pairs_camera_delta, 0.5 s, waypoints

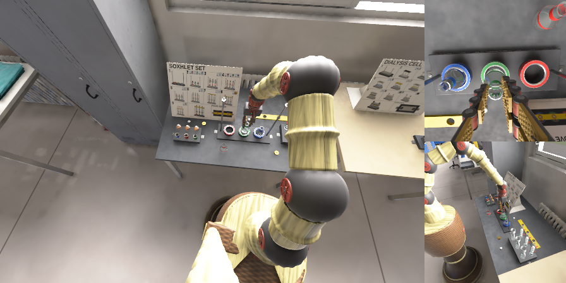R 216 -110 1011, 0 42 91, -99 -10 4, 24. Base. Camera 1736, 0 -41 -91

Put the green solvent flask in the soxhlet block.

position x=+0 y=+6 z=+11 rotation rx=+0.4 ry=-0.2 rz=-0.5 grip=-4 | base forward=+0 left=+0 turn_left=+0.0
